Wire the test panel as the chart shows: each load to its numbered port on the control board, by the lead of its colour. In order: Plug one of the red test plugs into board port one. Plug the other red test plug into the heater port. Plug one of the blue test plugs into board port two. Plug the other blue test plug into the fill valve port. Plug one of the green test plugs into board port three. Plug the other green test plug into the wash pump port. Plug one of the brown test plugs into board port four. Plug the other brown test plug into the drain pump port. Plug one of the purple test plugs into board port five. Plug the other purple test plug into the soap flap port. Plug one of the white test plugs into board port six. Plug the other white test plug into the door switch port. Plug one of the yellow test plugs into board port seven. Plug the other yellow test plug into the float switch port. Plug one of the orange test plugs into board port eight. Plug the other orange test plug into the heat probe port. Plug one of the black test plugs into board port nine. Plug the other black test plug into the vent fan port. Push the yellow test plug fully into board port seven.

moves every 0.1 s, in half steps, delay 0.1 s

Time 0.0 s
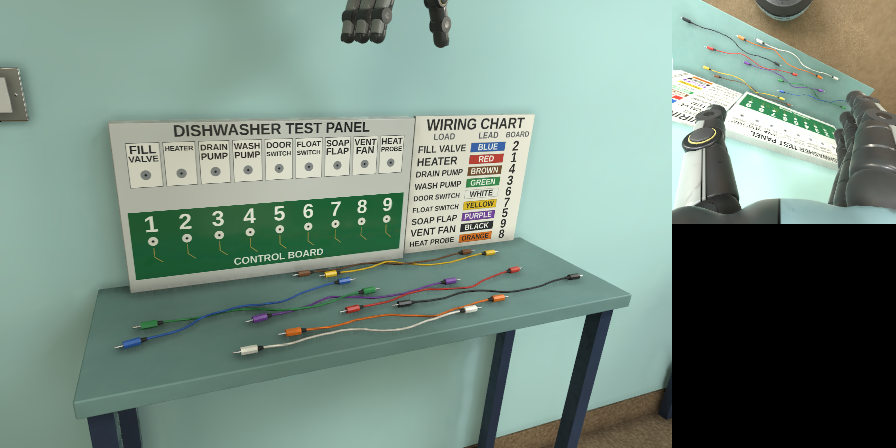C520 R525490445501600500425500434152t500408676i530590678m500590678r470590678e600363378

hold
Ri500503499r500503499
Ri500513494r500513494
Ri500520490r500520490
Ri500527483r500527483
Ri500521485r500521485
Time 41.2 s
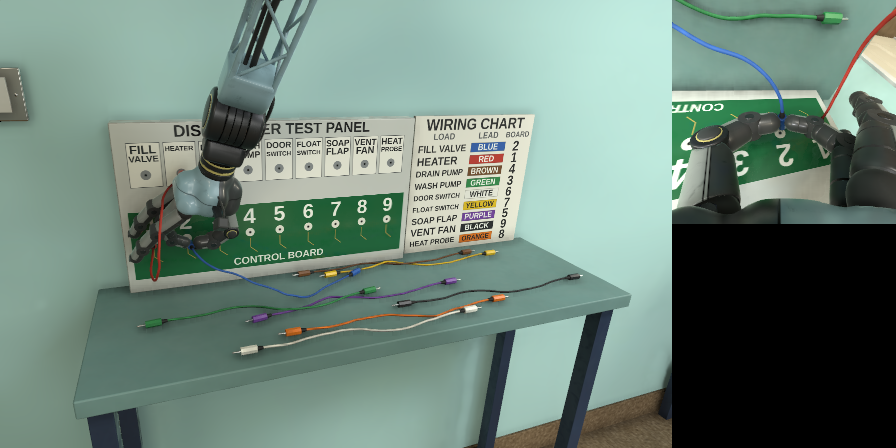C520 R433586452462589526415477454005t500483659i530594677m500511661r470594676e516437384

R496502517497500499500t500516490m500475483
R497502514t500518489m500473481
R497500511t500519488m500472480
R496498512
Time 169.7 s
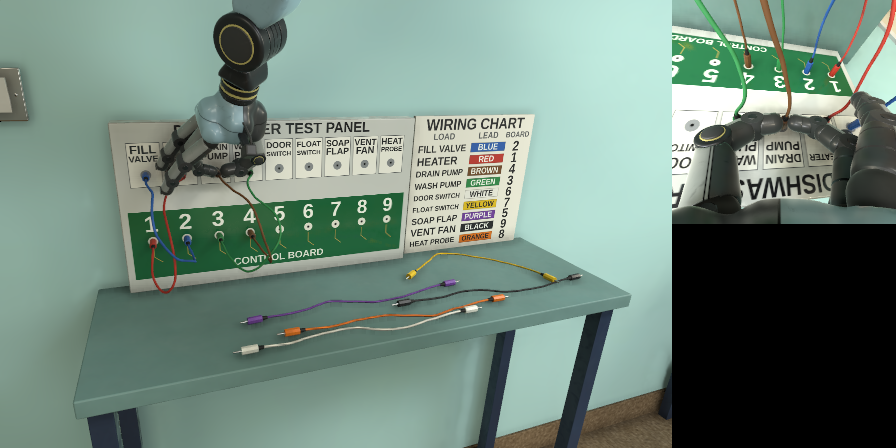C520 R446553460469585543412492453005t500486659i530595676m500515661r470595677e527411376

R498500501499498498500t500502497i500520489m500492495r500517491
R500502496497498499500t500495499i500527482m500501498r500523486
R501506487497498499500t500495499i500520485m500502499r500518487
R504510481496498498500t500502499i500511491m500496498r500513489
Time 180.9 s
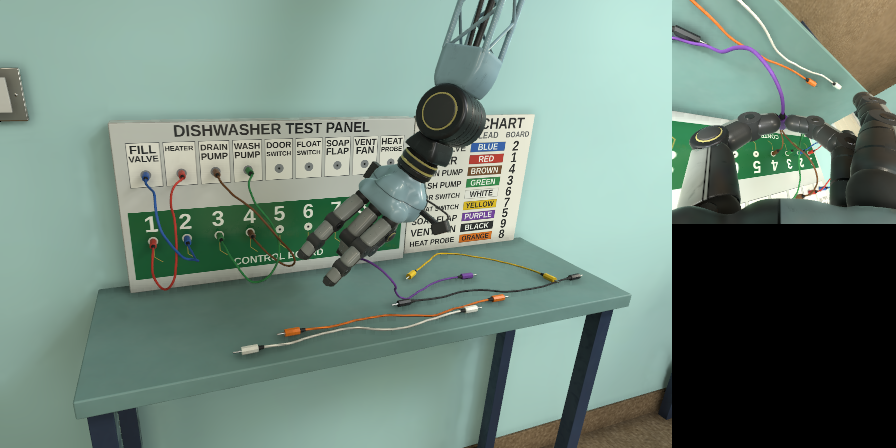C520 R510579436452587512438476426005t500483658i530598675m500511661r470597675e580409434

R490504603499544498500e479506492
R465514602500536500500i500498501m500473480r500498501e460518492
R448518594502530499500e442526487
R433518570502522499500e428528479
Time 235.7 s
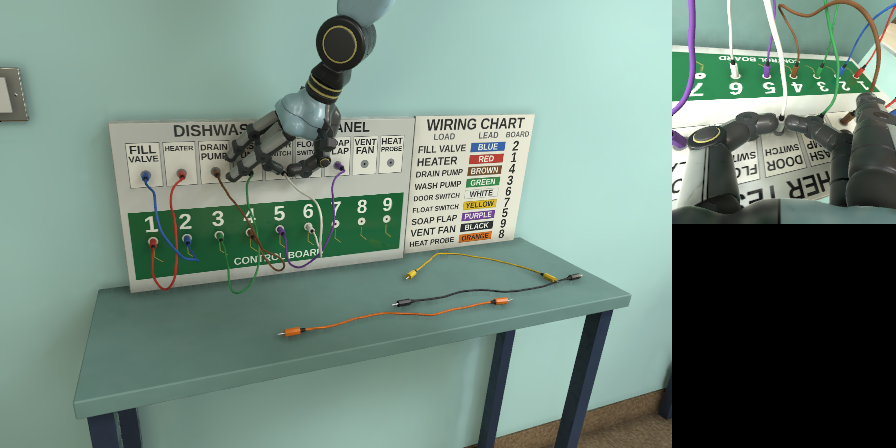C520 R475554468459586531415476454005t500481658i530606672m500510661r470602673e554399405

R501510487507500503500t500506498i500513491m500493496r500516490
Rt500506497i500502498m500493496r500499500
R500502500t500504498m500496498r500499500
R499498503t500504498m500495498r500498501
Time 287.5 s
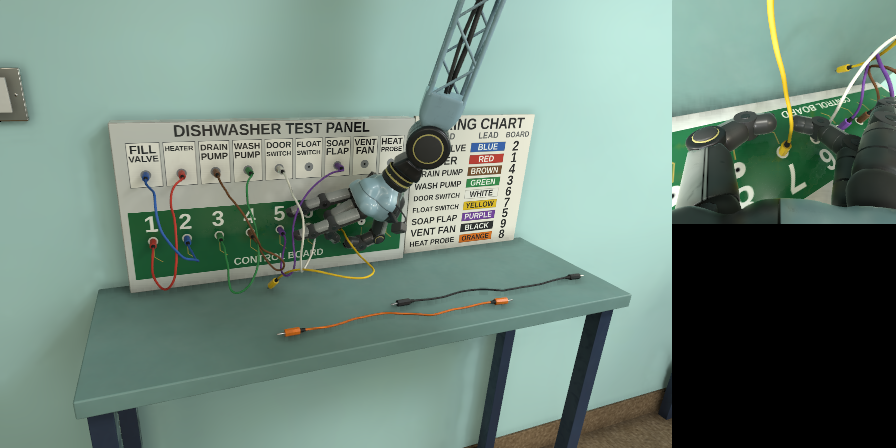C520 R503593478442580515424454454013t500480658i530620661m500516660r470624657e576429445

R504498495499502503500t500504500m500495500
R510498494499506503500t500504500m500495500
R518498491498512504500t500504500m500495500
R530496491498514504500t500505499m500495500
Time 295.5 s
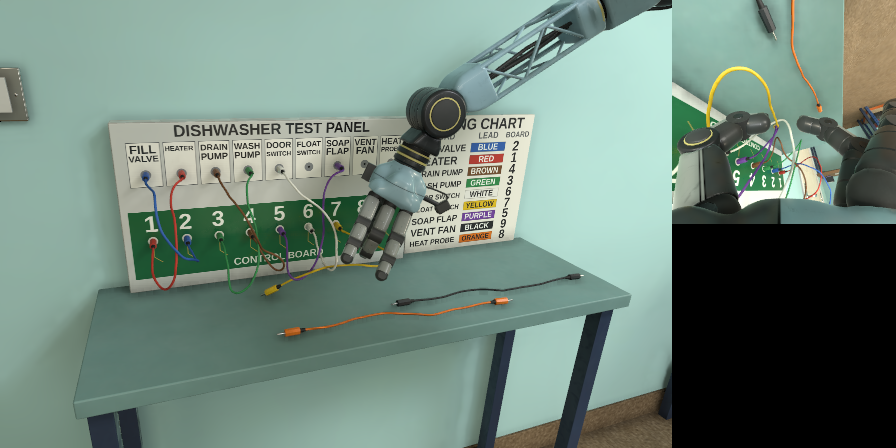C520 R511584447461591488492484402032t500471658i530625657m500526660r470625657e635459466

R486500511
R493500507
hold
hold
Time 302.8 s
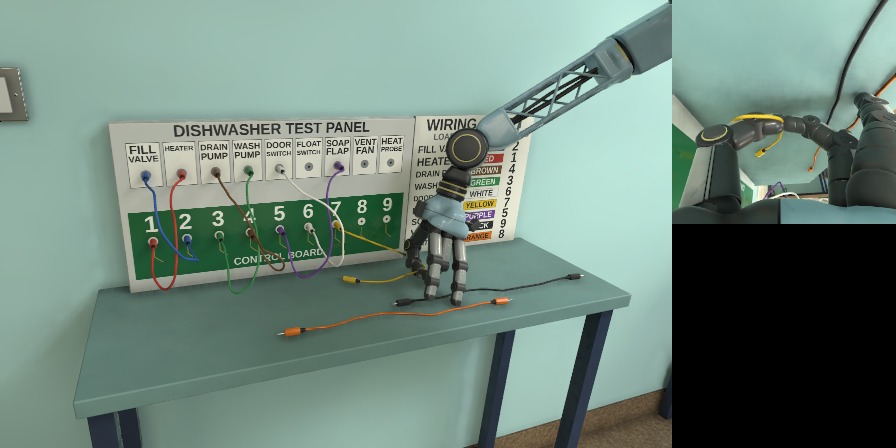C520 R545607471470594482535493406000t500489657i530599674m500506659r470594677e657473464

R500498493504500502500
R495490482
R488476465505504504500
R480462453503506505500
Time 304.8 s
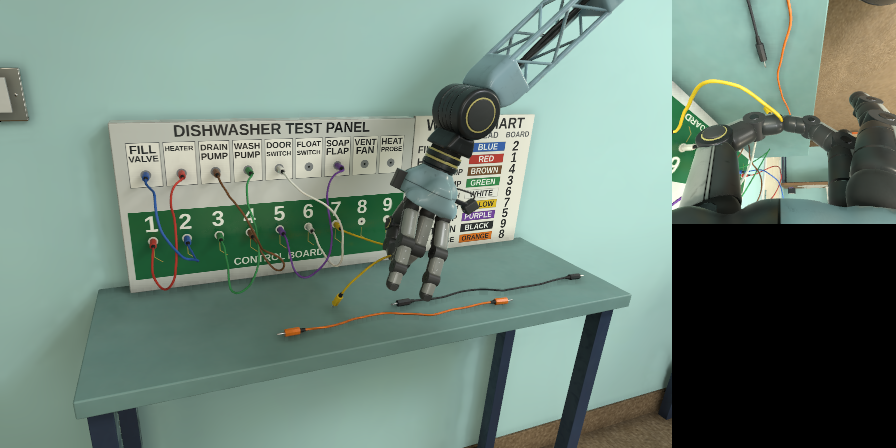C520 R529584439465593489520497402000t500489657i530593677m500506659r470593677e640443461

R548532550499490498500t500510494i500501500m500483489e549534502
R544538551499490498500t500512493i500503499m500481487r500502499e545544504
R536544550498490497500t500513492m500478485e538552507
R531548549498492497500t500515490m500476483r500502499e533560508
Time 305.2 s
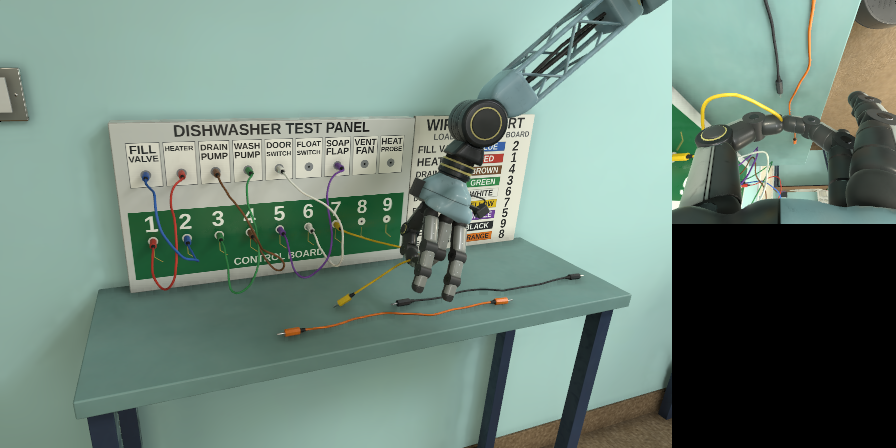C520 R539592449466593486528495404000t500489657i530593677m500506659r470593677e650452462

R530550547498492497500i500501499m500475482e532562506
R529550546498490497500e527560505
R524546542498490497500e519560504
R517540534498492497500e514550503
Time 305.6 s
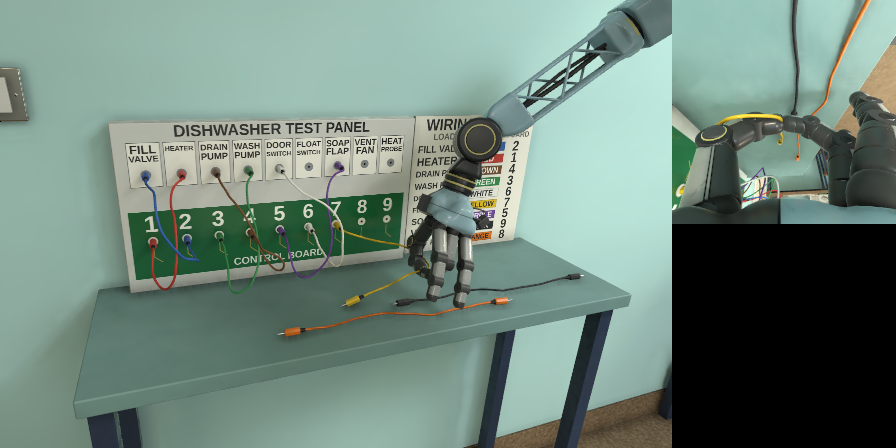C520 R545602459470593481535493407000t500489657i530594676m500506659r470594676e656466463

R512528523499496498500e504536502
R507518512499498498500e503516501
R504508507e498508501
R504504502500500500500e500502500
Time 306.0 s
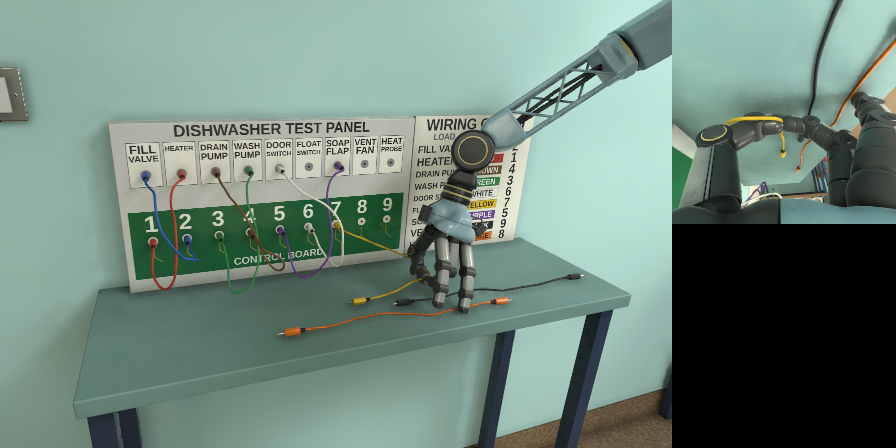C520 R546607463472594479538491408000t500489657i530596675m500506659r470594676e657471464

hold
R503502501
hold
Ri500498501m500476483r500501500
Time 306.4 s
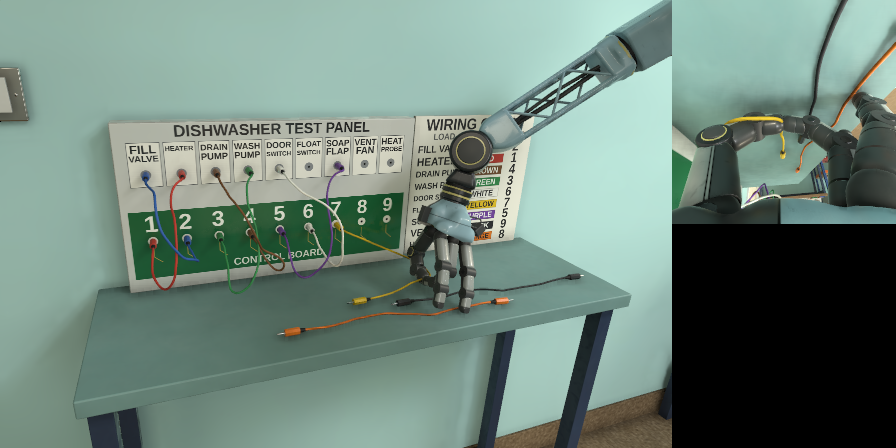C520 R547607464472594478539490408000t500489657i530597675m500506659r470594676e656471464

Rt500508494i500506497m500485489r500509496
Rt500493500i500510495m500505497r500517491
Rt500484502i500517490m500519501r500524485
Rt500482503i500520487m500522502r500516489
Rt500484502i500518487m500518502r500514490
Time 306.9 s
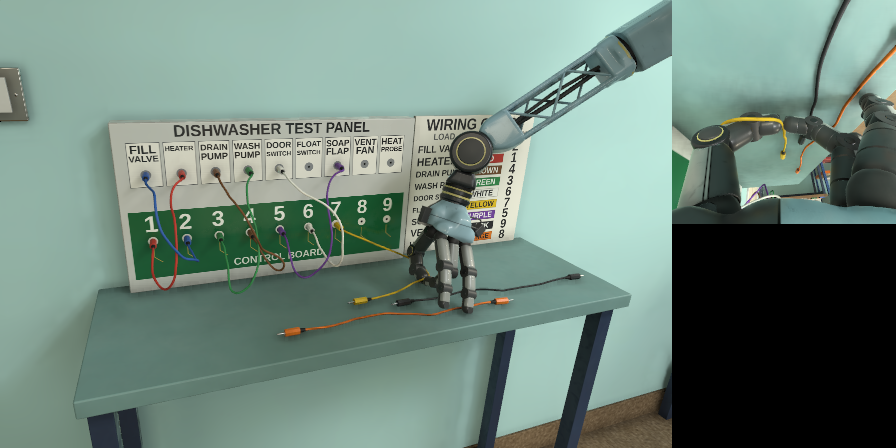C520 R547608464472594479539491408014t500480658i530610668m500517659r470614665e656471464

Rt500489500m500507500
Rt500493499m500501500
Rr500502498
Rm500499500
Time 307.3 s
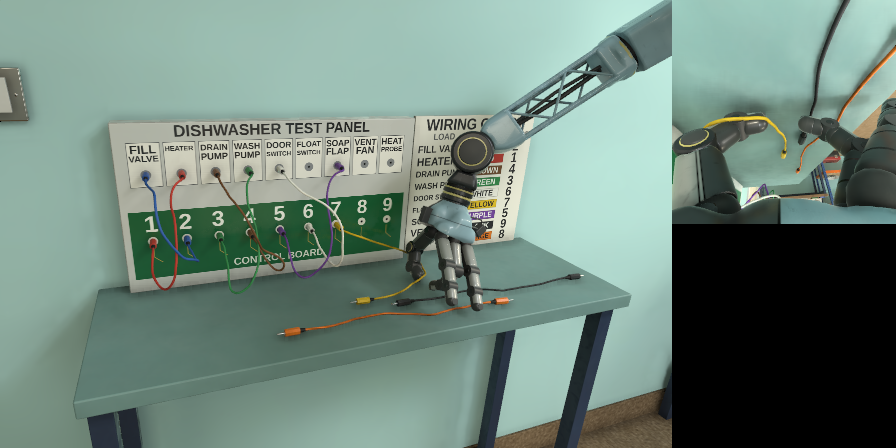C520 R547608464472594479538491408038t500466658i530624657m500528660r470624658e657471464

Rt500501500m500499500
Rt500502500
Rt500503500
Rt500504500
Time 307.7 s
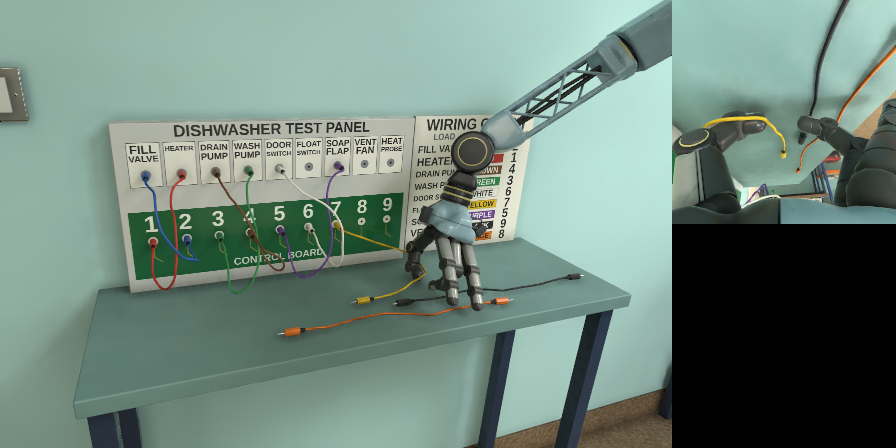C520 R547607464472594479538491408037t500467658i530624657m500527660r470625657e657471464

Rt500504500
hold
R500498500t500503500
R502494499
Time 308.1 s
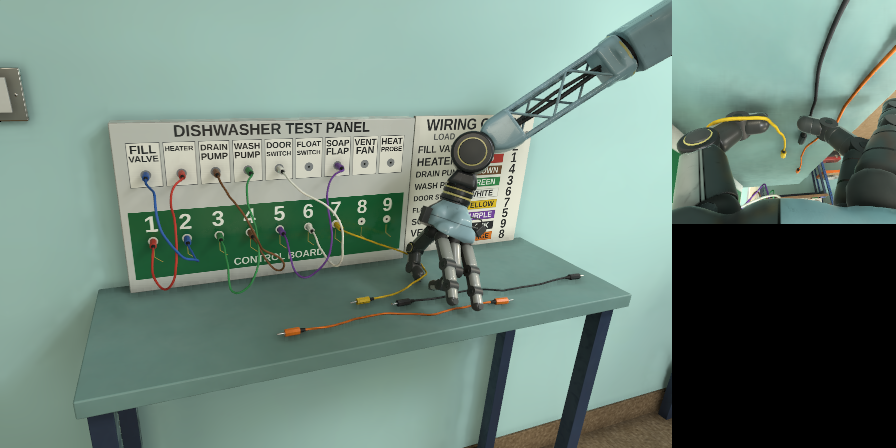C520 R547607464472594479538491408033t500470658i530624657m500527660r470625657e657471464

R501488497
R496478493
R490468488t500501500
R480458480498500497500
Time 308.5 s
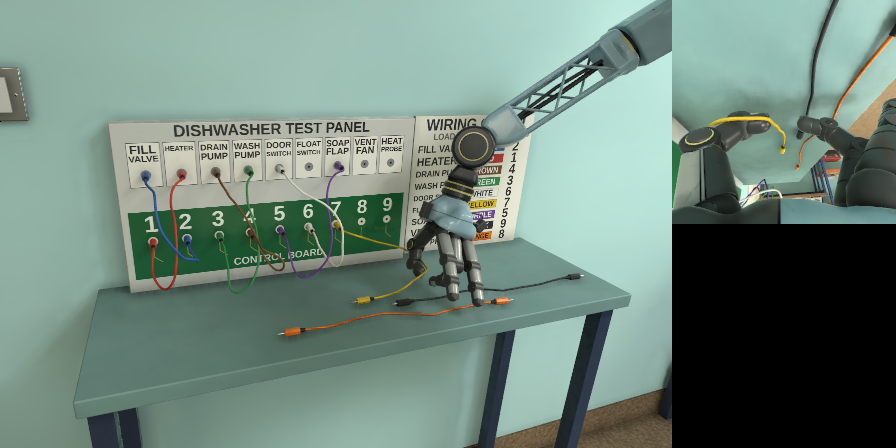C520 R546603462472594479538491408032t500472658i530624657m500527660r470625657e656467463

R467452471497500495500
R449458464498500494500t500499500e449464506
R434468459498500494500e433476509
R418480457500502496500e417482510
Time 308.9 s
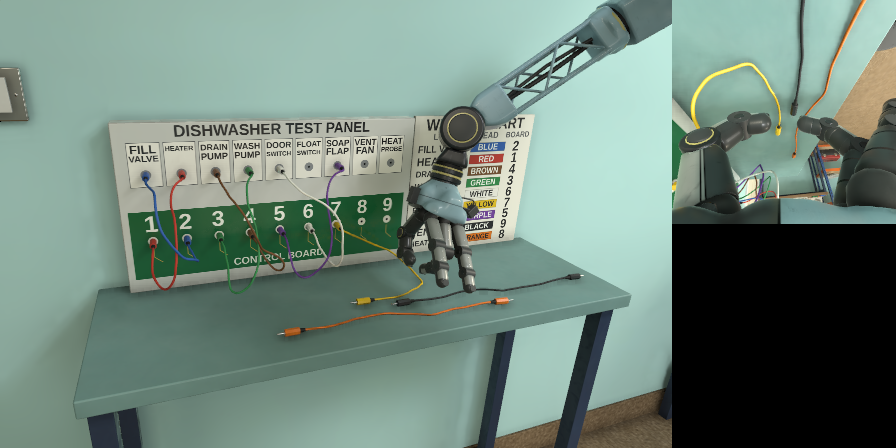C520 R537595455475594478538488408032t500472658i530624657m500527660r470625657e646460464

R411492459502502496500t500502500m500498500e407488509
R412504466502502496500t500505500m500495500
R418510471501502497500t500504499i500498501m500494498r500498502
R433514481502502499500t500501500i500501500m500499500r500500501
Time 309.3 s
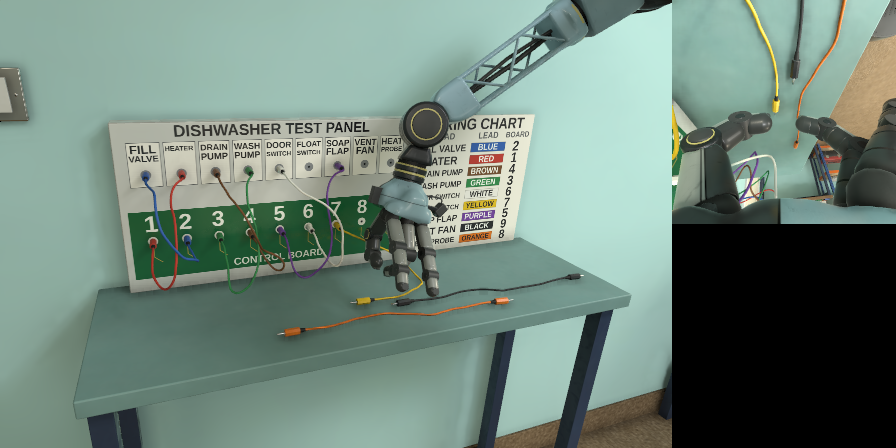C520 R519595448478595479536488407025t500475658i530624658m500523659r470624657e627459466

R450514489t500499500m500499500
R467512497t500504498i500498502m500491497r500496503
R483508499t500501500i500501500m500500501r500500499
R493504500t500502500i500500501m500498500r500502498
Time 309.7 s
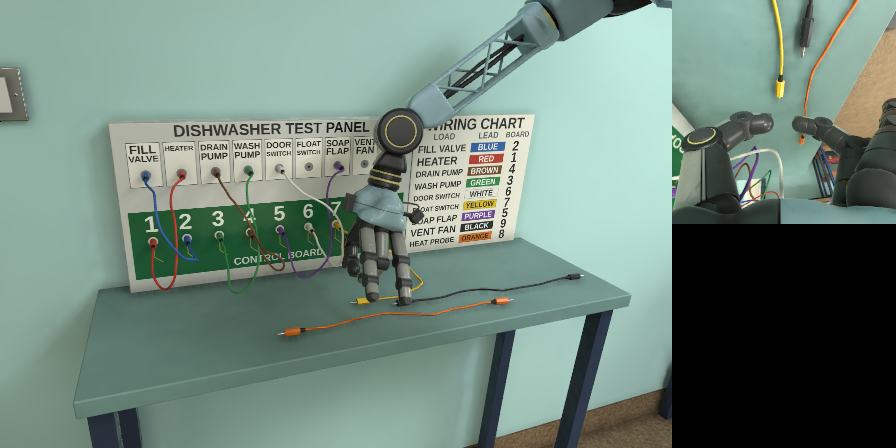C520 R511597446478595480535489407018t500476657i530623658m500518658r470619662e618461466

Rt500500501i500501499m500504502r500503497
hold
R500500500i500502498r500503497
R500502500i500503497r500503497
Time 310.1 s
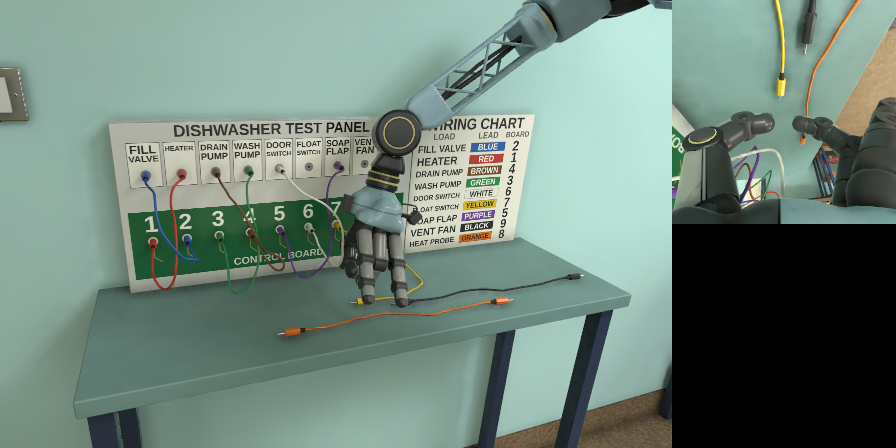C520 R511597446478595480535489407022t500476658i530621660m500521660r470617663e618461466

R506508501499502506500i500505496
R514518503497506514500e544526506
R526530507495508522500i500503497r500506495e575544507
R530540510495510529500r500506495e593562505
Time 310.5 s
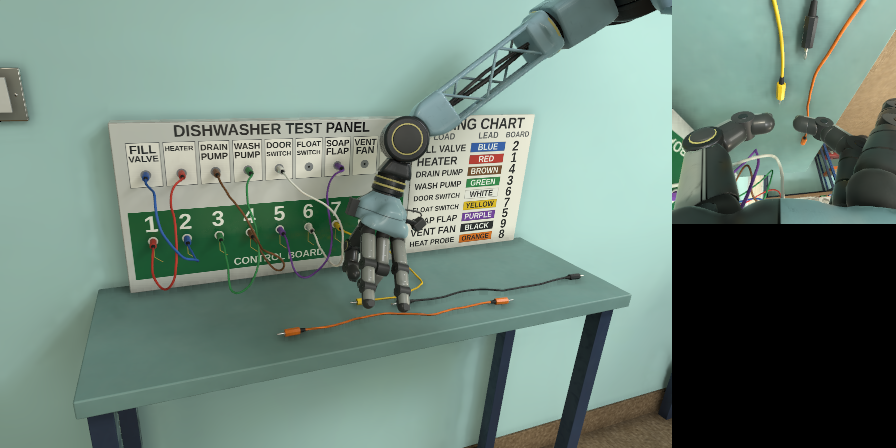C520 R513601447469593479533490406022t500476658i530625657m500521660r470616664e626466467

R528540506497508528500
R519536504498506523500r500505496
R511530503497504514500r500505496
R506524501t500502500m500498500r500506495
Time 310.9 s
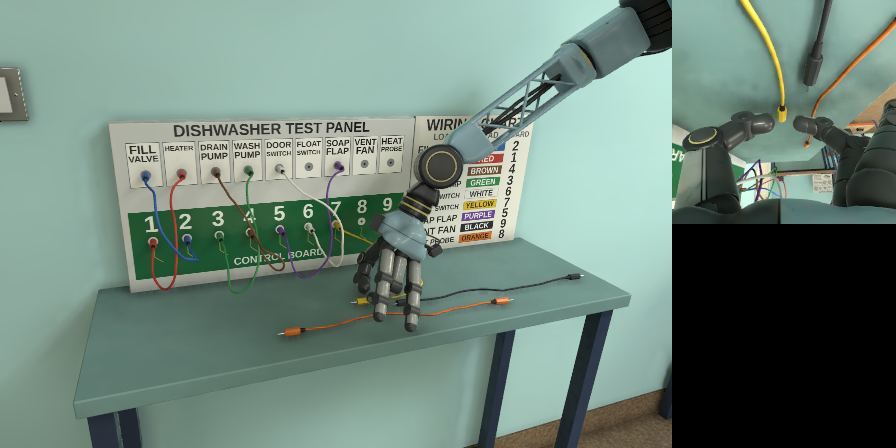C520 R516608448454586478530492405022t500476658i530625656m500521660r470621661e639477467

R501516502t500505500m500495500
R500510500
R501510497m500495500
Rt500502501i500499501m500495500
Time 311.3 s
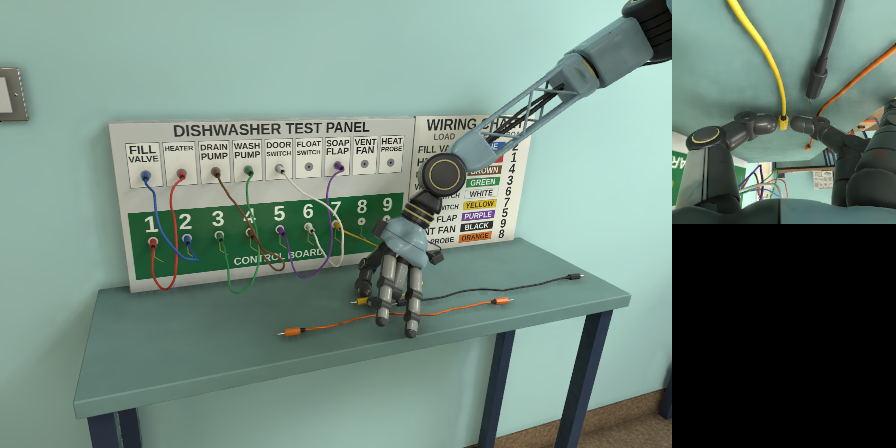C520 R516610448453586479530492405013t500480657i530626656m500517660r470623658e640478467

Rt500502501m500495500
Rt500502501m500495500
Rt500503501m500498500
Rt500501500i500498502m500496497
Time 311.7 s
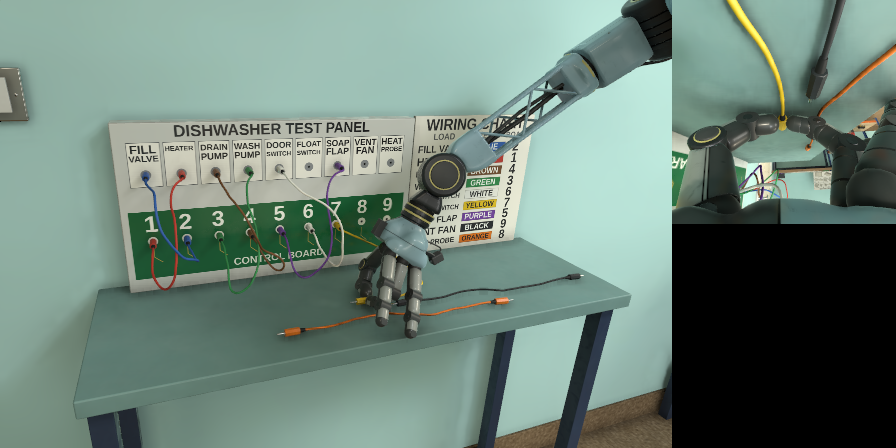C520 R516610448453586479530492405007t500482657i530626656m500513661r470623658e640478467

Rt500506497i500493506m500486491r500498502
Rt500512493m500477485r500494505
Rt500514492i500493506m500476483r500491507
Rt500515492i500493506m500475483r500491507
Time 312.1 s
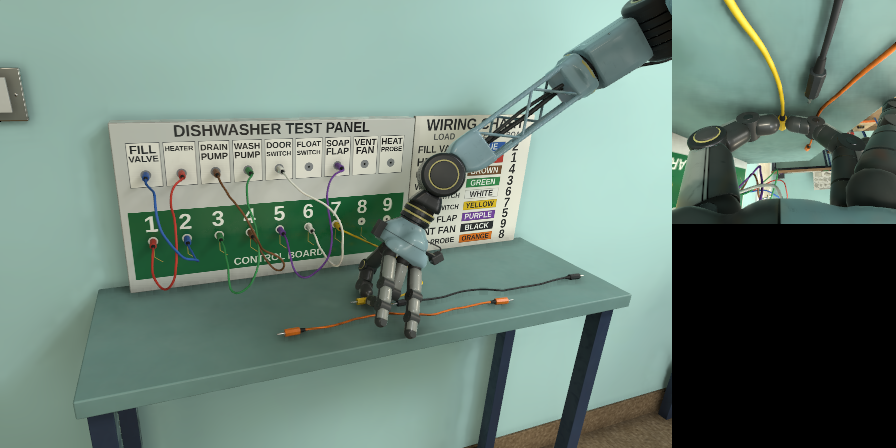C520 R517610448454586478530492405006t500482656i530624658m500512660r470618663e640479467

R500502500i500493506m500474483r500492506
R500496500r500492505
R500484500t500516491i500492506r500493505
R500470500i500492506r500494504e506478498
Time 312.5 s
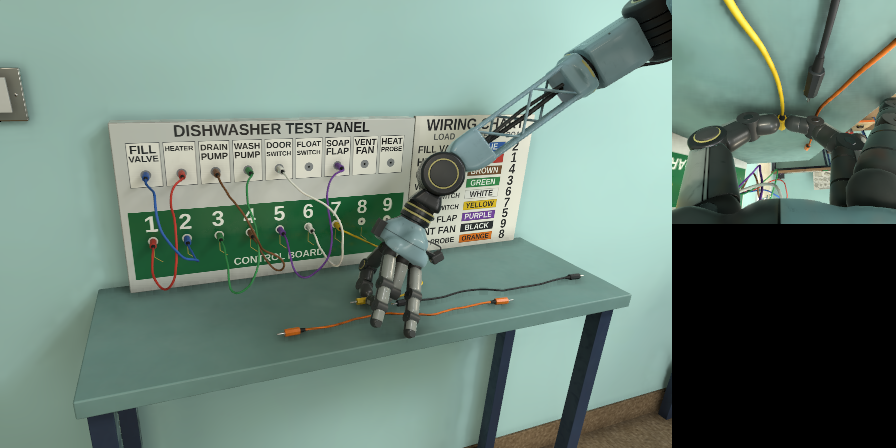C520 R517609448454586478530491405005t500482657i530619662m500511661r470608670e640478467

R500452500t500515491i500492506m500477483r500495503e512468497
R500444500t500511494i500492505m500481488r500498501e517462497
R500460500t500508496i500492505m500486491r500497502e508472497
R499486498t500507496i500492505m500488492r500497501e502490499
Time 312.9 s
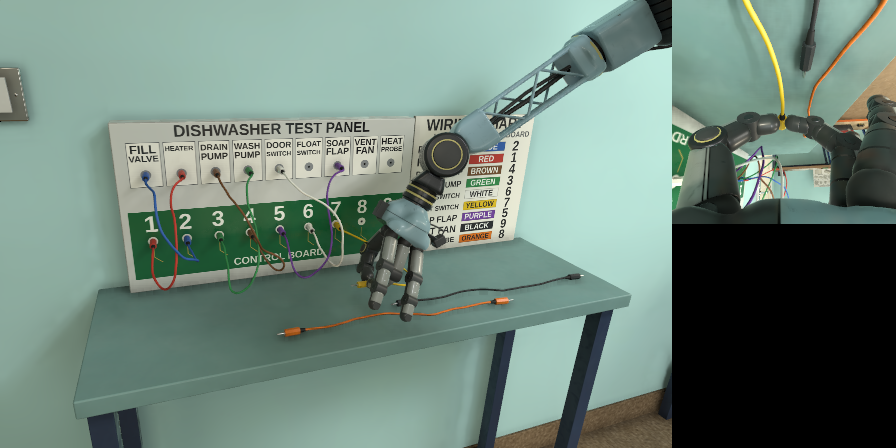C520 R517599448454586478530492405005t500482657i530609669m500511661r470604673e642471466

Rt500508496i500492505m500487492r500499500e500502500
Rt500507496i500492505m500488492
R502498499i500492504r500498501
R502496496499502498500r500496502
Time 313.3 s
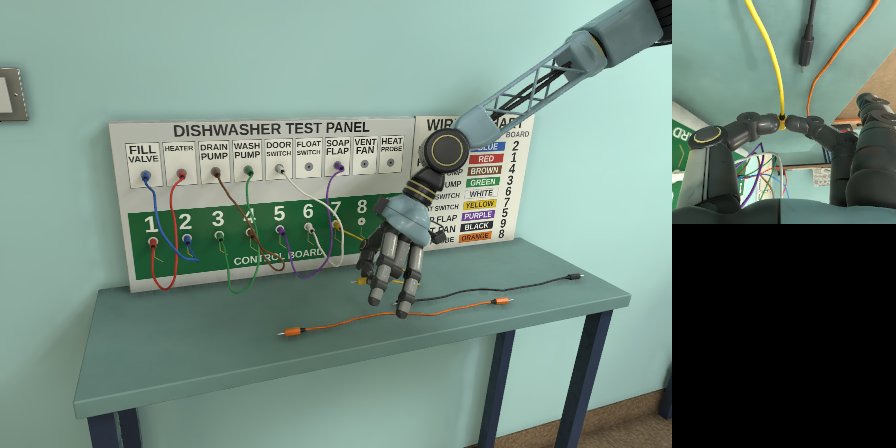C520 R517599448454586478530492405005t500482657i530599675m500511661r470602673e642471466

R502490492496508498500
R505476478490516495500i500497501
R509464466482522490500t500508496m500487492r500498501
R512446455474532488500t500510495m500484490e515458493
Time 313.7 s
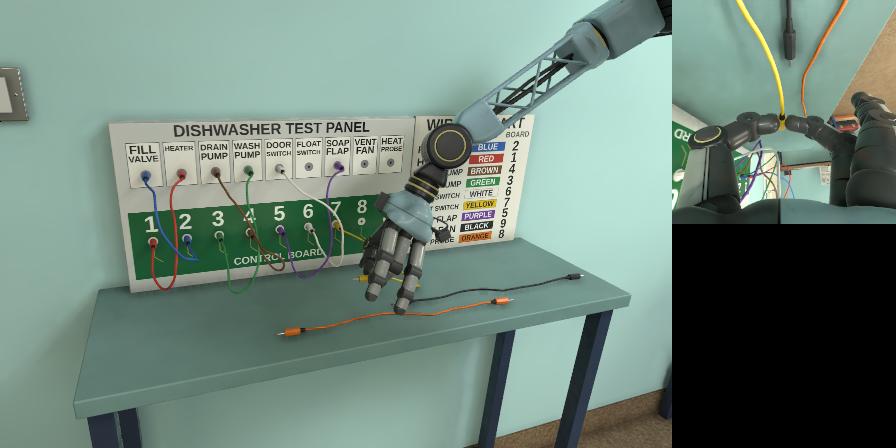C520 R518595445454586477522486403005t500482657i530595676m500511661r470598675e642467466

R514432447466542488500t500511494m500482488e524454490
R514418444460548490500t500513493m500479486r500499500e534444486
R512414448461552494500t500514491m500477484e533442481
R502424466472546497500t500516490m500475482r500499500e529442482
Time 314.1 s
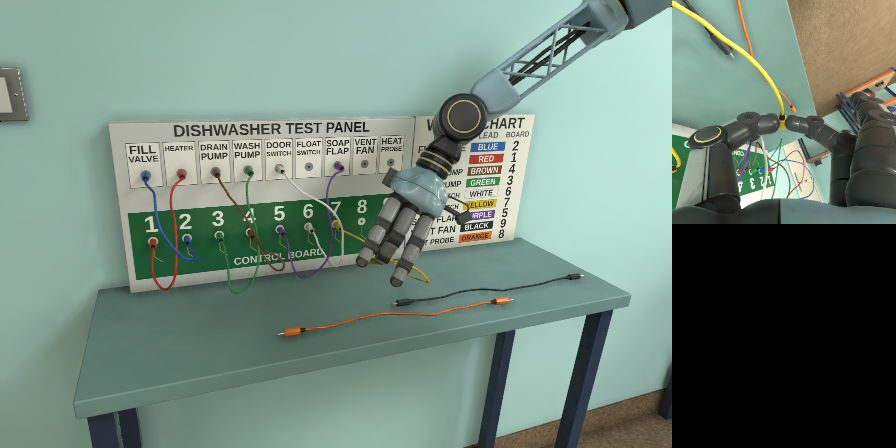C520 R521578432452583471484459410005t500483657i530594676m500511661r470596676e646451463

R493436485486538500500r500498500e510444482
R486444497493536500500t500517490m500473481e494432480
R487454501497530499500e473422477
R488466507502522499500e458420475
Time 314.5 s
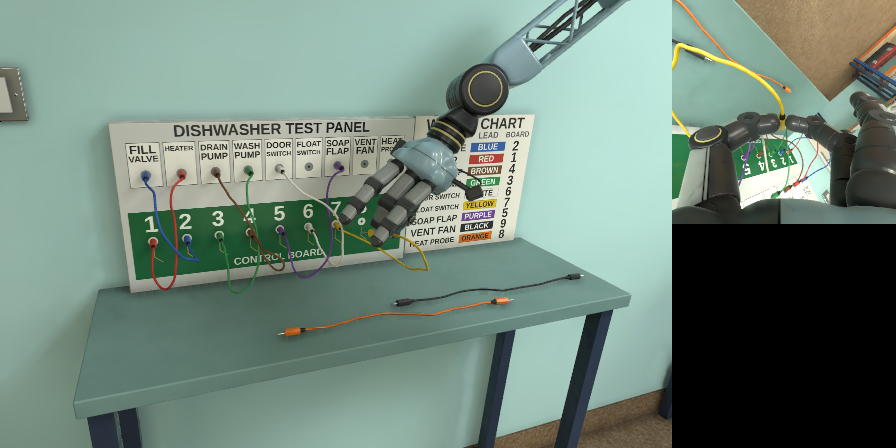C520 R519566431446582479461454420005t500483658i530594676m500511661r470594676e644435458

R485474514505516497500e442418472
R485476514505514497500e439420467
R486476511506514498500e457440473
R488478510505514497500e484474486
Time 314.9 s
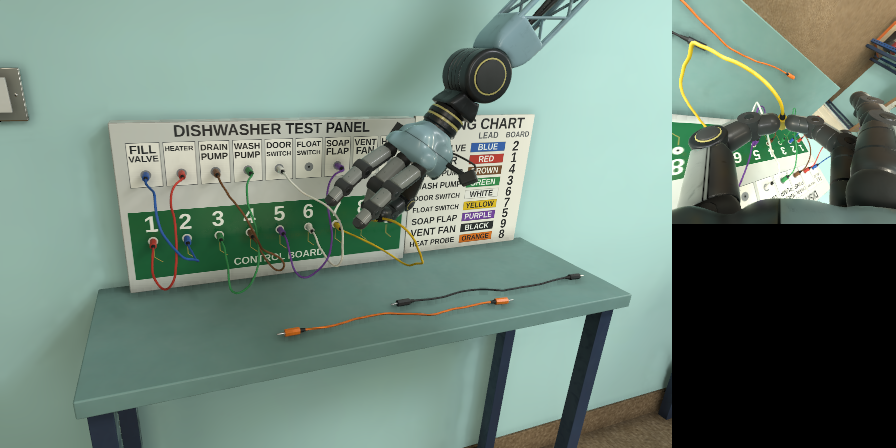C520 R516561434446583488451457424005t500483658i530594676m500511661r470594676e634420452

R488476515507516496500e510502501
R475466535512524493500t500514492i500496502m500478486r500496502
R455448559520536487500t500510494i500494503m500483490r500494503
R441440580524542482500t500509495i500497501m500485491r500497502
